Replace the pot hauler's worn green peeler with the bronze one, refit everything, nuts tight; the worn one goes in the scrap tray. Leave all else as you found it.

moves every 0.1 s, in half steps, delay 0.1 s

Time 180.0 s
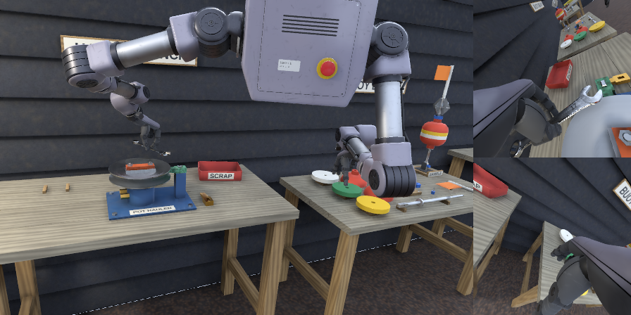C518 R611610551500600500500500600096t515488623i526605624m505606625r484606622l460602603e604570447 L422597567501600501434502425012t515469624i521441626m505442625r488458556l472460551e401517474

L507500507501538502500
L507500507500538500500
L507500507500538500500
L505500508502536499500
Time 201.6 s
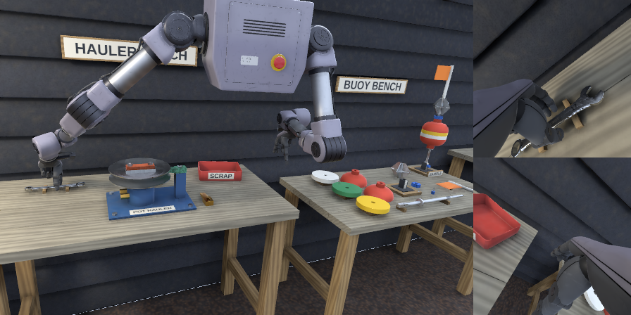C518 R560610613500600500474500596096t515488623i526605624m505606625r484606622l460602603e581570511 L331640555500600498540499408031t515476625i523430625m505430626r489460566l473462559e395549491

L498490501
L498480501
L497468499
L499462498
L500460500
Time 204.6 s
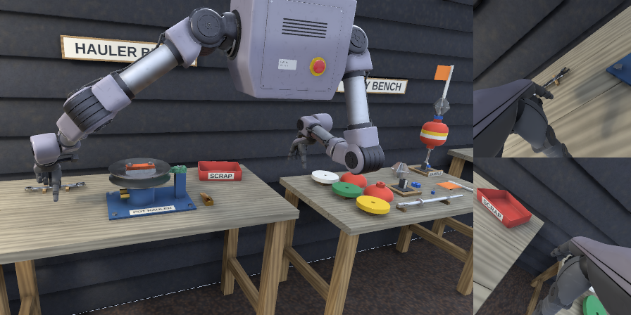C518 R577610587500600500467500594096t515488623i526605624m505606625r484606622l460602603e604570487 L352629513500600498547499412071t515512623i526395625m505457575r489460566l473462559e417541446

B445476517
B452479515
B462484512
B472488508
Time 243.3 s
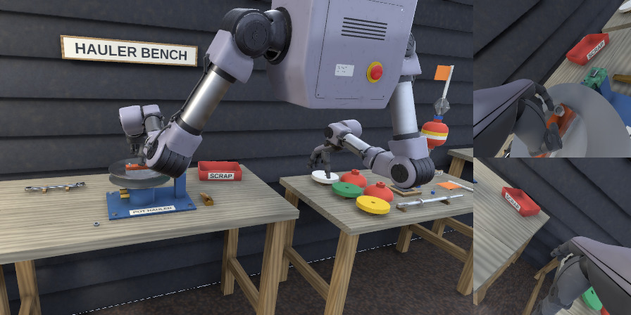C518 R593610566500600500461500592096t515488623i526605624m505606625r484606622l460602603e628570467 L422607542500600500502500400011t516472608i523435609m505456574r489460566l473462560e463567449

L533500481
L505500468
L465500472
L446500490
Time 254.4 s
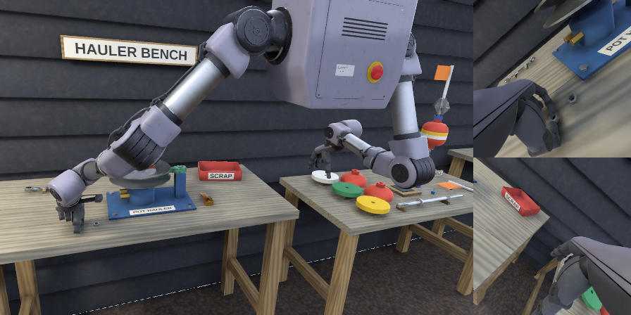C518 R593610566500600500461500592096t515488623i526605624m505606625r484606622l460602603e628570468 L383646485500600500539500408006t515469608i522441609m505455563r488457555l472460550e450554428

Lt500501500i500499500
Lt500503500i500497500
Lt500507500i501491500m500501503r500501503l500501503
Lt500510500i501488500m500500506r500503506l501502505
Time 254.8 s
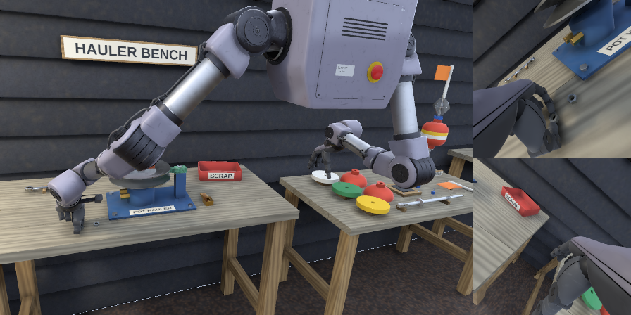C518 R593610566500600500461500592096t515488623i526605624m505606625r484606622l460602603e628570468 L383646485500600500539500408009t515472607i522439609m505455563r488457556l472460551e450554428

Lt500506501i501488501m500500506r500503507l501503506
Li501492501m500500506r500501506l500501505
Lt500499501i500498501m500501506r500500505l500500504
Lt500498500i500502500m500501504
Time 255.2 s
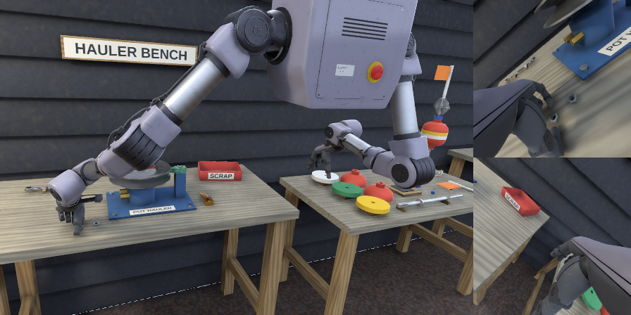C518 R593610566500600500461500592096t515488623i526605624m505606625r484606622l460602603e628570468 L383646485500600500539500408022t515479608i523426609m505456571r489460564l473462558e450554428

Lt501495499i500506499m500500499r500500499l500500499
Lt501492498i499509498m500500497r500500497l500500497
Lm500500497
Lt500495499i500505499m500500497r500500497l500500498
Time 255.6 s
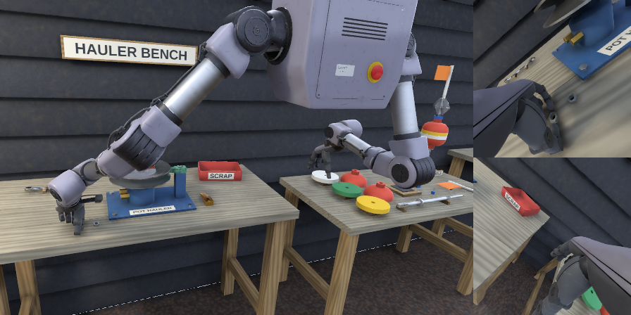C518 R593610566500600500461500592096t515488623i526605624m505606625r484606622l460602603e628570468 L383647485500600500539500408014t516474607i523432608m505457572r489460564l473462557e450554428

Lt499506502i500495502m500500503r500500503l500500503
hold
hold
Lt500503501
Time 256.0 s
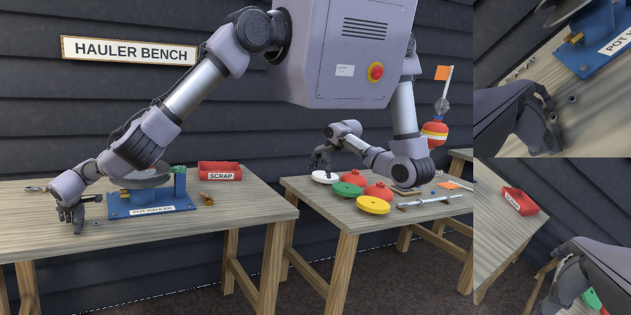C518 R593610566500600500461500592096t515488623i526605624m505606625r484606622l460602603e628570468 L383646485500600500539500408016t515475608i523431609m505457574r489460565l473462559e450554428

L502500499t500503501i500498501
L502492499
L500482500
L500468500t500500499
L500460500i500501500
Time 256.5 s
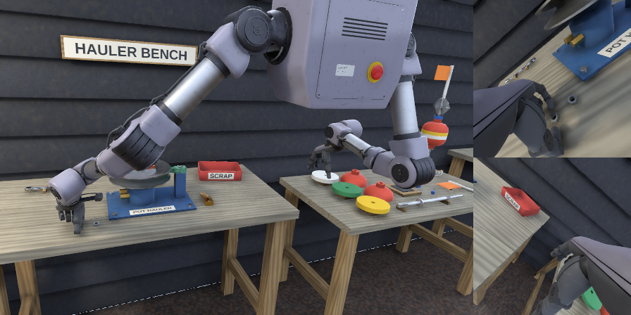C518 R593610566500600500461500592096t515488623i526605624m505606625r484606622l460602603e628570468 L383645485500600500539500408020t515478609i523429610m505457574r489460566l473462559e449553426

L500458500t500499500
L501462502
L501478502
L500492500
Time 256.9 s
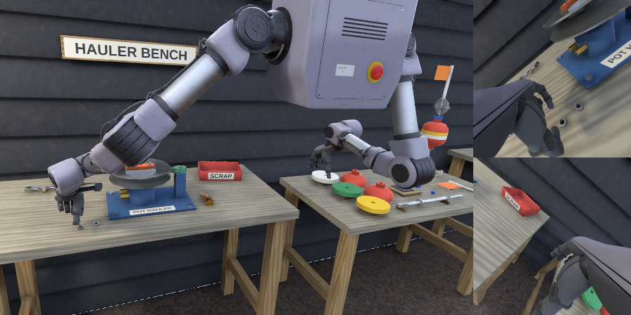C518 R593610566500600500461500592096t515488623i526605624m505606625r484606622l460602603e628570468 L383637485500600500539500408019t515478609i523430610m505457574r489460566l473462559e448549419

hold
hold
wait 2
Lt500500501i500499502m500500501
Lt500505507i501492510m500499512
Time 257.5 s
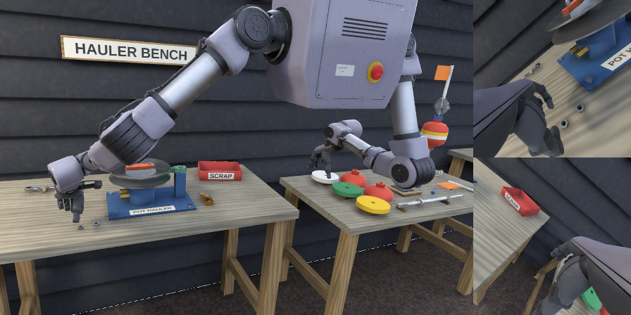C518 R593610566500600500461500592096t515488623i526605624m505606625r484606622l460602603e628570468 L383636485500600500539500408019t515478609i523430610m505457574r489460566l473462559e447548418

Lt500516514i502479515m500487534
Lt500529513i502472511m500456546
Lt500527506i502478503m500443535
Lt500517500m500453514
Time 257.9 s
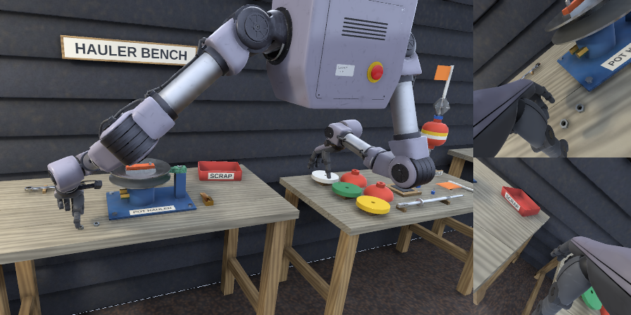C518 R593610566500600500461500592096t515488623i526605624m505606625r484606622l460602603e628570467 L383636485500600500539500408070t515501624i525402626m505429620r489460566l473462559e447548418

Li500497500m500480501
Lt500503499i500499500m500492499
Li500498500
hold
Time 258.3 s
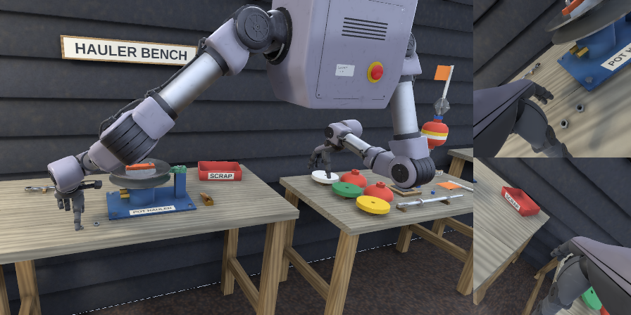C518 R593610566500600500461500592096t515488623i526605624m505606625r484606622l460602603e628570467 L383636485500600500539500408096t515512623i526396625m505395625r489460566l473462559e447548418

hold
hold
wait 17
B503504500
B510514499
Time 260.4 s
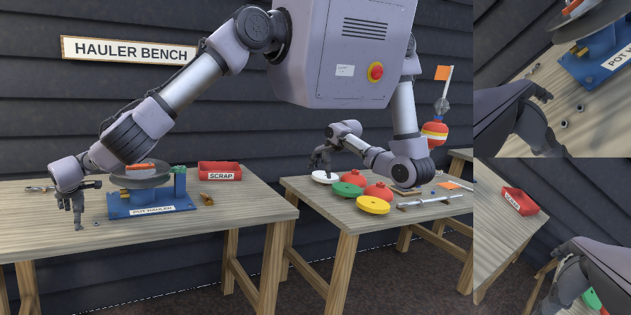C518 R593610566500600500461500592096t515488623i526605624m505606625r484606622l460602603e628570468 L383636485500600500539500408096t515512623i526396625m505394625r489460566l473462559e447548418

B519527498
B526538498
B529542498
B528541498
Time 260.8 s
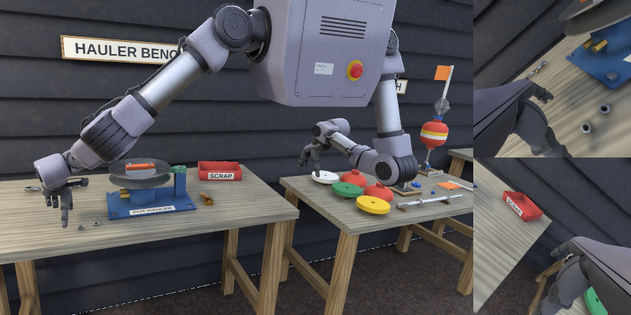C518 R583610568500600500461500592096t515488623i526605624m505606625r484606622l460602603e617570470 L372636488500600500538500408096t515512623i526396625m505394625r489460566l473462559e436548421

B521531498
B511517499
hold
hold
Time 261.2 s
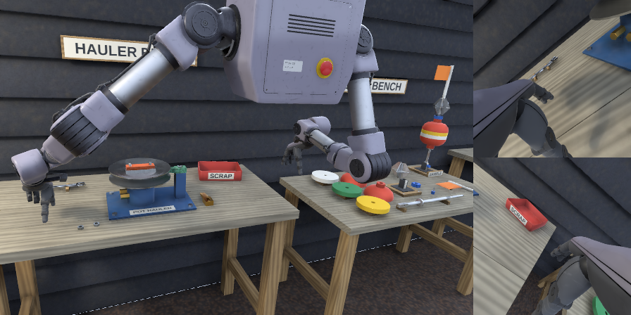C518 R566610571500600500461500592096t515488623i526605624m505606625r484606622l460602603e601570472 L355635492500600500538500407096t515512623i526396625m505394625r489460566l473462559e420548425

hold
hold
hold
hold
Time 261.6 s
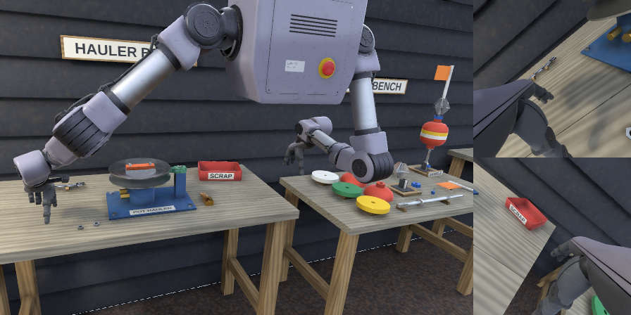C518 R568610571500600500461500592096t515488623i526605624m505606625r484606622l460602603e601570472 L357636492500600500538500407096t515512623i526396625m505394625r489460566l473462559e420548425

hold
L509472506t500493501i500501500m500502500
L519444514t500489501i500505500m500506500
L530422521t500487501i499507500m500509500
L537414528t500489500i499509499m500510500
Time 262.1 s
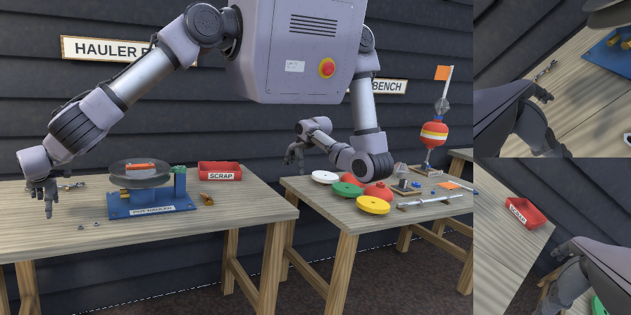C518 R568610571500600500461500592096t515488623i526605624m505606625r484606622l460602603e601570472 L359630493500600500538500408093t515506624i525400626m505397625r489460566l473462559e419544421

L545412533t500489500i499509499m500510500
L550412537500502500500t500489500i499509500m500510500
L558418541t500494500i499509500m500511500
L563426545t500494500i499510500m500511500
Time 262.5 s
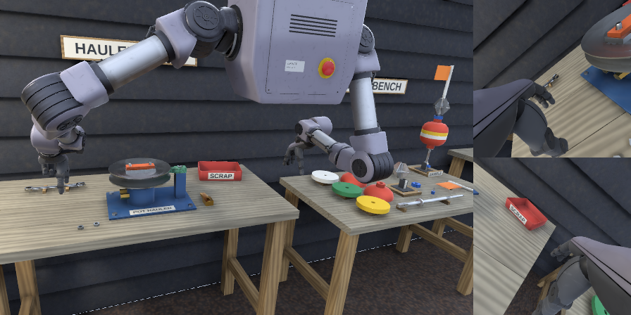C518 R568610571500600500461500592096t515488623i526605624m505606625r484606622l460602603e601570472 L366614499499600500538500407069t515493624i524410625m505408625r489460566l473462559e412529413

L571434551i500505500m500505500
L574444555501500497500t500496500i500505500m500505500
L576460555i500502500m500502500
L581472559502502499500t501487499i499507500m500507499r500500498l500500498
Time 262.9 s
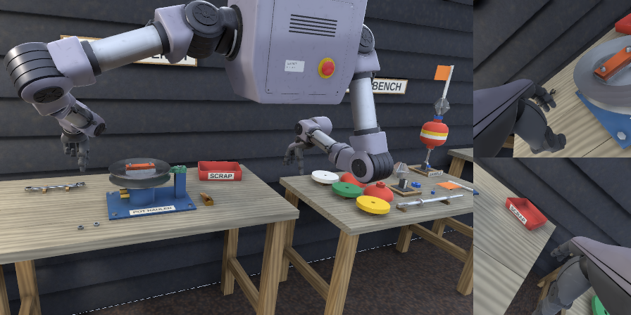C518 R568610571500600500461500592096t515488623i526605624m505606625r484606622l460602603e601570472 L381598510499600499537500407050t515486624i523421625m505420625r489460566l473462559e407519413

L589484564t500499500i500501500m500502500r500500501l500501500
L589492568t500494500i500504500m500504500r500500499
L588498567t499505501i500498500m500498501r500500501l500500501
L588502567499502498500i500498500
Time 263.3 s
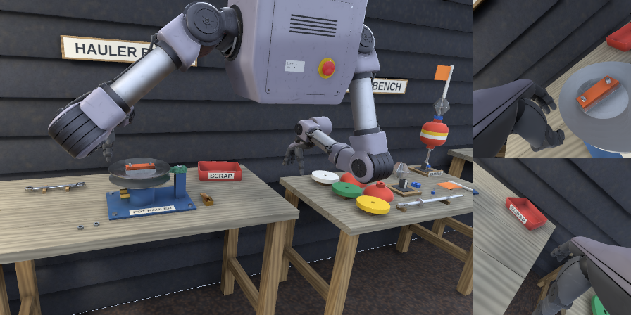C518 R568610571500600500461500592096t515488623i526605624m505606625r484606622l460602603e601571472 L398594523499600500536501407040t516480624i523425625m505424625r489460566l473463559e425550420

L586504563m500498500
L576510555
L550526537
L524540515
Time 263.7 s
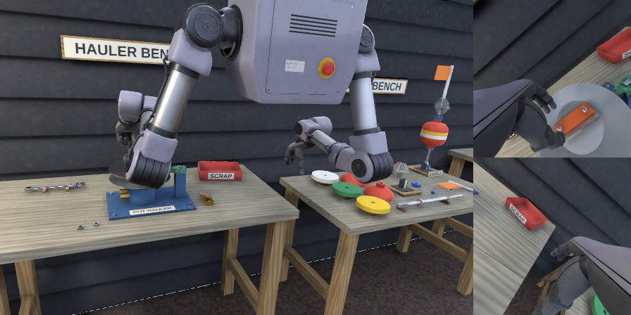C518 R568610571500600500461500592096t515488623i526605624m505606625r484606622l460602603e601570472 L415594536500600500535500407045t515483625i523423625m505423625r489460566l473462559e454573443

L504532502
hold
hold
L499500498
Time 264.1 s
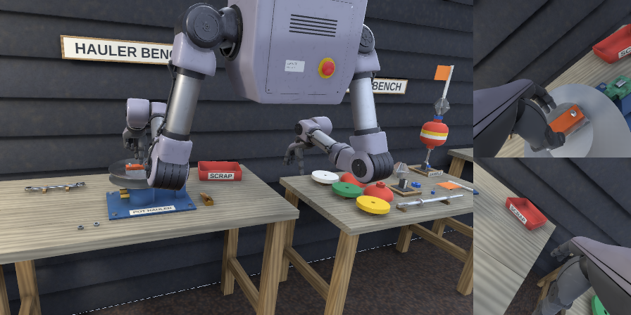C518 R568610571500600500461500592096t515488623i526605624m505606625r484606622l460602603e601570472 L419600538500600500535500407045t515483625i523423625m505423625r489460566l473462559e462575446

hold
hold
hold
L499514498
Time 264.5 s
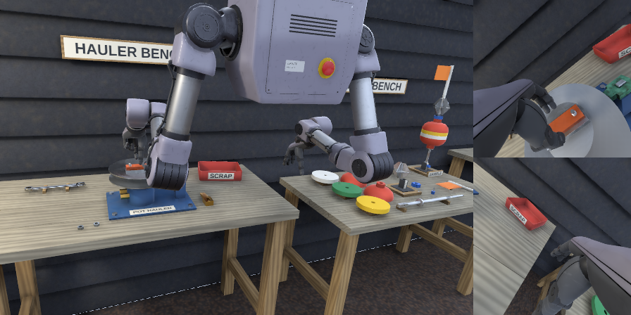C518 R568610571500600500461500592096t515488623i526605624m505606625r484606622l460602603e601570472 L418600537500600500535500407045t515483625i523423625m505423625r489460566l473462559e461575446

L500526496
L501532497
L502526499
L500516500
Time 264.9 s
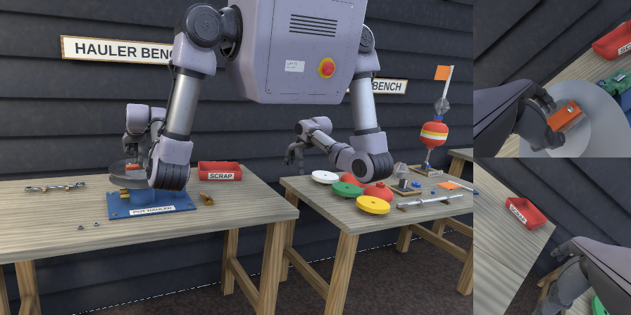C518 R568610571500600500461500592096t515488623i526605624m505606625r484606622l460602603e601570472 L418605537500600500535500407045t515483625i523423625m505423625r489460566l473462559e462575445

hold
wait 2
Lt500497500i500502500m500501500
Lt500494500i500505500m500505500
Lt500494500
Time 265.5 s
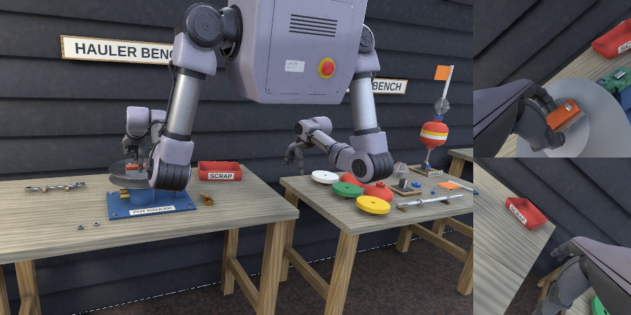C518 R568610571500600500461500592096t515488623i526605624m505606625r484606622l460602603e601570472 L418606537500600500535500407044t515483625i523423625m505423625r489460566l473462559e463575444

Lt500495500i500505500m500505500
Lt500495500i500505500m500505500
Lt500495500i500505500m500505500
Lt500495500i500505500m500501500
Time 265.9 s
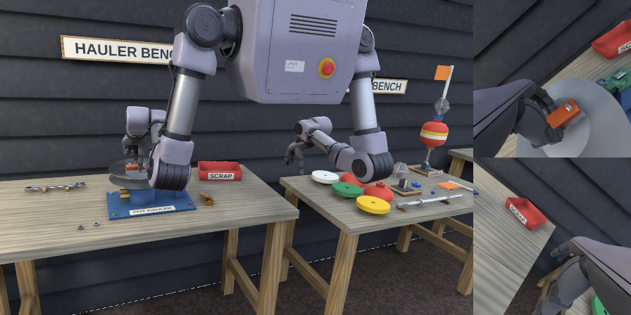C518 R568610571500600500461500592096t515488623i526605624m505606625r484606622l460602603e601570472 L418606537500600500536500407032t515476625i523430625m505429625r489460566l473462559e463575444

Lt500497499i500502500m500502499
Lt501489497i500505499m500506498r500500498l500500499
Lt502483495i499509498m500509497r500500497l500500497
Lt502480494i499510497m500511496r500500497
Lr500500497l500500498
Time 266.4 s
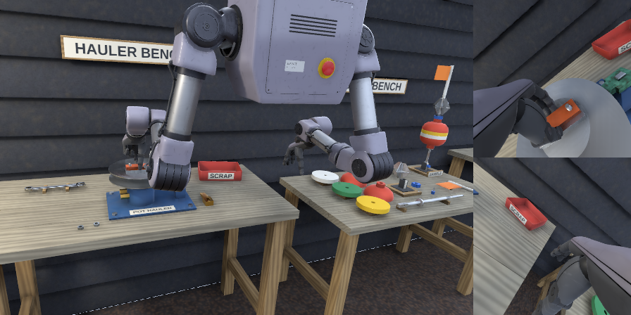C518 R568610571500600500461500592096t515488623i526605624m505606625r484606622l460602603e601570472 L418606537500600500536500407028t515473624i522431626m505429626r489460564l473462558e463575444

Lr500500497l500500498
Lr500500497l500500498
Lr500500497l500500498
L502500499
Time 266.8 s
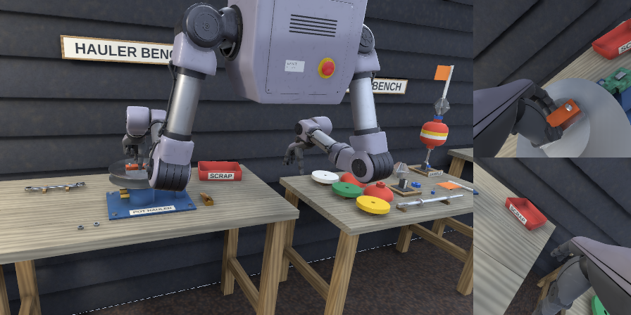C518 R568610571500600500461500592096t515488623i526605624m505606625r484606622l460602603e601570472 L418606537500600500536500407028t515473624i522431625m505429625r489460560l473462555e463575444

L502496499r500499497l500499498
L502488499
L500474500
L498462501m500508497r500499499l500499498
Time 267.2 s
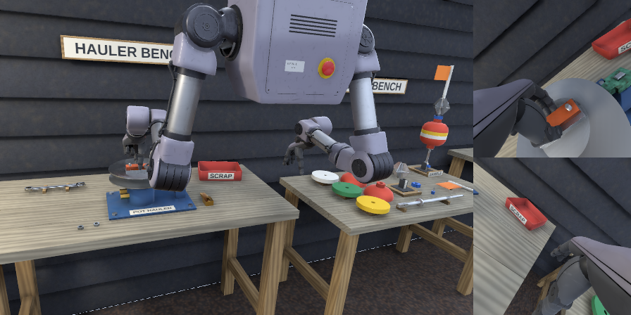C518 R568610571500600500461500592096t515488623i526605624m505606625r484606622l460602603e601570472 L419606537500600500536500407025t515471624i522431625m505431625r488459557l473462553e463575444

L498458501m500507498r500498499
L498460501l500499499
L500474500
hold
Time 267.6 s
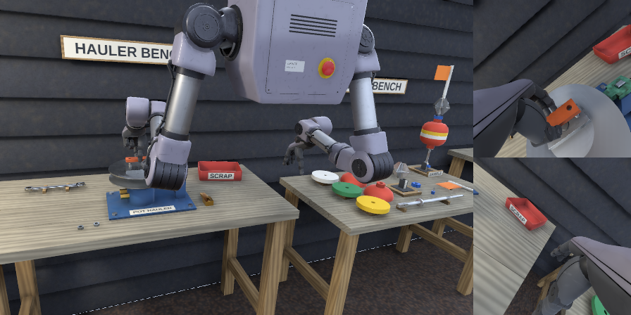C518 R568610571500600500461500592096t515488623i526605624m505606625r484606622l460602603e601570472 L418598537500600500536500407025t515471624i522431625m505431625r488457556l472461551e460575445

hold
hold
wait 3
L467498507
L432498513
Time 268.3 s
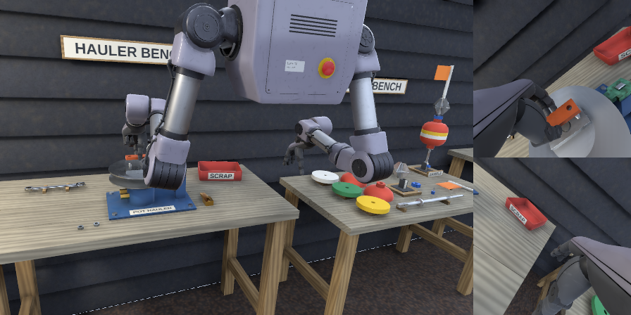C518 R568610571500600500461500592096t515488623i526605624m505606625r484606622l460602603e601570472 L418597537500600500536500407025t515471624i522431625m505431625r488457556l472460551e460575445

L401496512
L395496506
L392498499
L389498491
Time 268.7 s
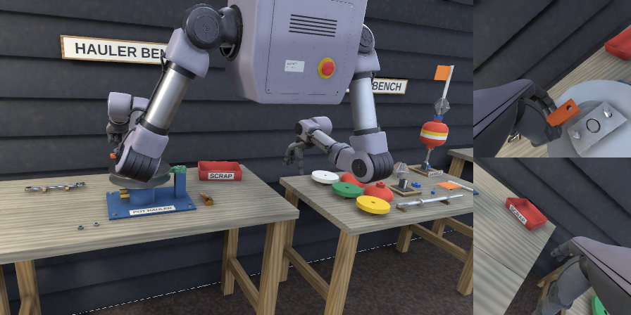C518 R568610571500600500461500592096t515488623i526605624m505606625r484606622l460602603e601570472 L401597539500600500535500406025t515471624i522431625m505431625r488457556l472460551e441568444

L390498478
L395498466501498502500
L401498450
L409500437
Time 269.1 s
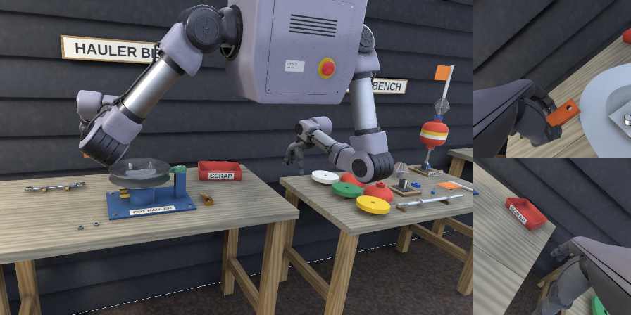C518 R568610571500600500461500592096t515488623i526605624m505606625r484606622l460602603e601570472 L379597535500600500536500407025t515471624i522431625m505431625r488457556l472460551e424556440

L421500425
L430506417
L440514410
L449524407
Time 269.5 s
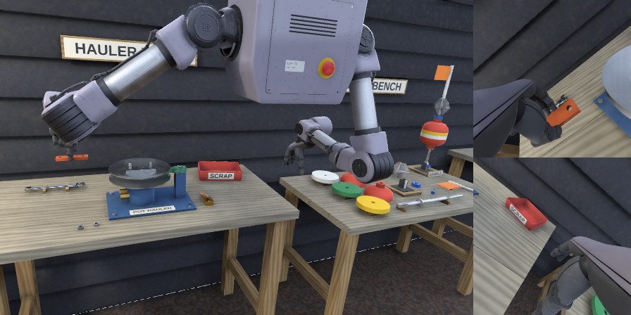C518 R568610571500600500461500592096t515488623i526605624m505606625r484606622l460602603e602570472 L362597520500600500536500407025t514471624i522431625m505431625r488457556l472460551e411539428

L464538404
L478550407
L496562412
L507570415
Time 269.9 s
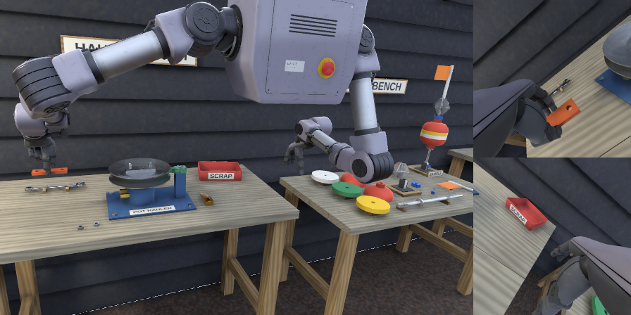C518 R568610571500600500461500592096t515488623i526605624m505606625r484606622l460602603e602570472 L354605501500600500536500407025t514471624i522431625m505431625r488457556l472460551e406523418

L518576421
L525580424
L528580429
L526578430
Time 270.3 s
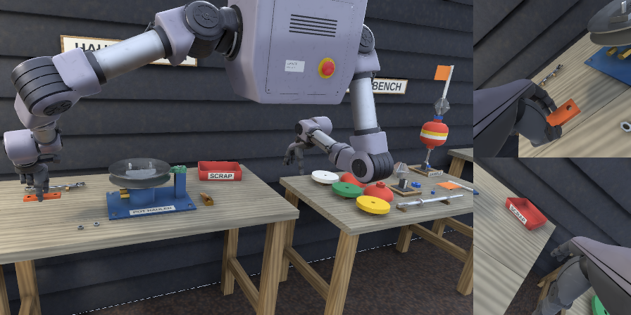C518 R568610571500600500461500592096t515488623i526605624m505606625r484606622l460602603e601570472 L356618486500600500536500407025t514471624i522431625m505431625r488457556l472460551e410525413

L521576441498498501500
L515570457
L509554477
L503536493
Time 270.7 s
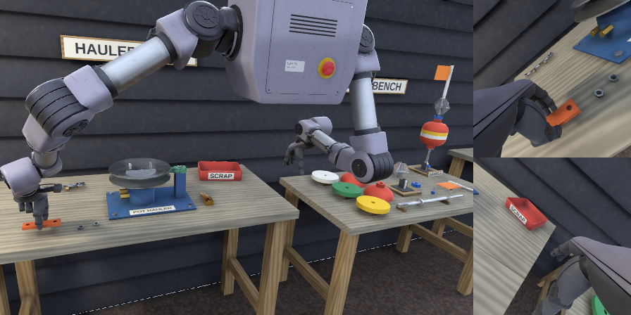C518 R568610571500600500461500592096t515488623i526605624m505606625r484606622l460602603e601570472 L361634473499600500537500407025t514471624i522431625m505431625r488457556l472460551e418535411

L497522499
L498514501
L500506500
hold
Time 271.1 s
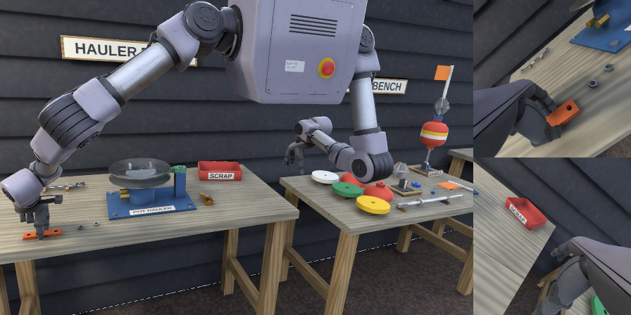C518 R568610571500600500461500592096t515488623i526605624m505606625r484606622l460602603e601570472 L362642471499600500537500407025t514471624i522431625m505431625r488457556l472460551e420540413

hold
L500500500
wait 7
Lm500506498
Lt501492498i500505499m500503499
Lt500501500i500499500m500501500
Lm500499500
Li500499500
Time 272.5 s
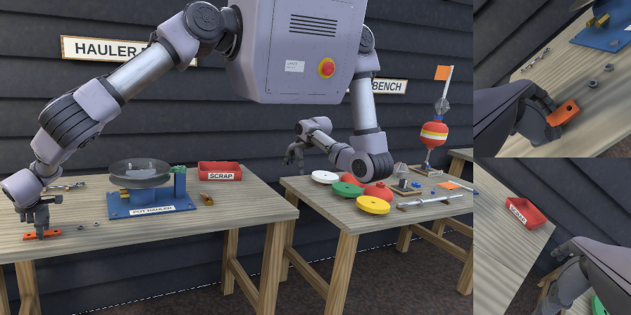C518 R568610571500600500461500592096t515488623i526605624m505606625r484606622l460602603e601570472 L362642471499600500537500407026t514473624i522431625m505431625r488457556l472460551e420540413

Lt500501500i500499500m500499500
Li500498500m500498500
Lt500506500i501494500m500495500r500501501l500500501
Lt501511500i501490500m500492500r500502505l500501504
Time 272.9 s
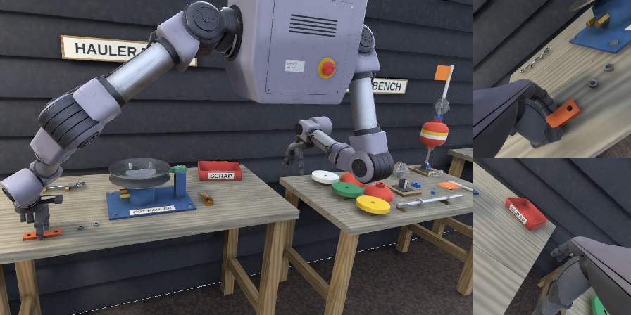C518 R568610571500600500461500592096t515488623i526605624m505606625r484606622l460602603e601570472 L362642471499600500537500407030t514474624i523429625m505429625r488457556l472460551e420540413

Lt501511500i501491500m500495500r500503506l500501504
Lt500505500i501493500r500502506l500501505
Lt500501500r500501505l500501504
Lt500499500i500501500r500500504l500501504
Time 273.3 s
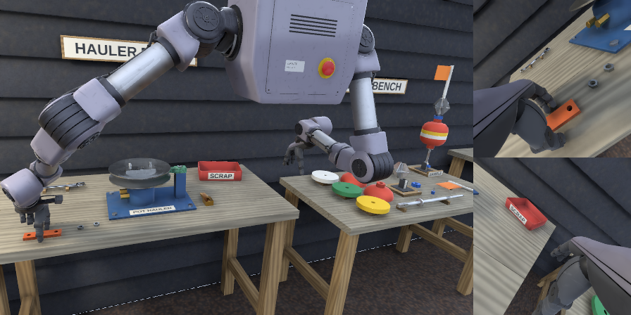C518 R568610571500600500461500592096t515488623i526605624m505606625r484606622l460602603e601570472 L362642471499600500537500407049t515485624i524419625m505422625r489460562l473461556e420541413

Li500503500
Li500502500
Li500504500
Lt500496500i500502500m500502500
Lt501491499i500504500m500504499r500500498l500500498
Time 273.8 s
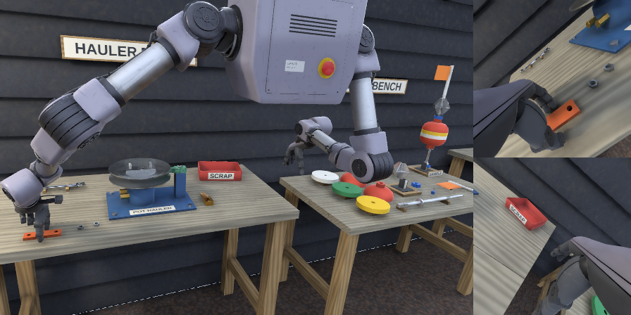C518 R568610571500600500461500592096t515488623i526605624m505606625r484606622l460602603e601570472 L362642471499600500537500407046t515483624i523421625m505423625r489460566l473462560e420541413

L500492500t500494500i500502500
L500480500t500502500i500499500m500498500r500500499l500500499
L498458504t500510501i500495500m500493501r500500502l500500501
L493440512t500511500i501495500m500492501l500500502
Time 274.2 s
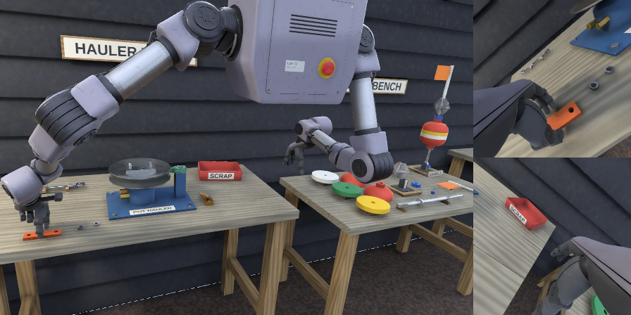C518 R568610571500600500461500592096t515488623i526605624m505606625r484606622l460602603e601570472 L362639471499600500537500407041t515479624i523422625m505424625r489460564l473462558e419539412

L487426532
L481420555
L475418568502502499500t500501500
L471416573
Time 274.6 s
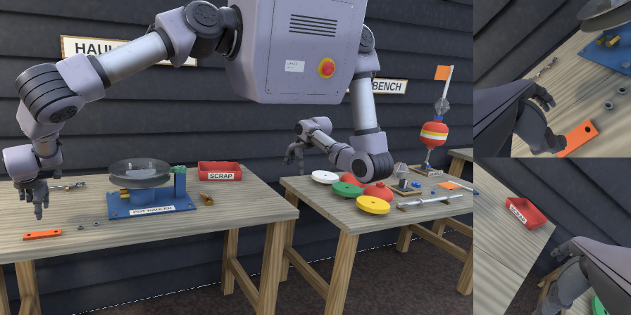C518 R568610571500600500461500592096t515488623i526605624m505606625r484606622l460602603e601570472 L359624479499600500537500407055t515488624i524418625m505418625r489460566l473462560e413527410

L474418574
L480420575
L488424581
L499432587
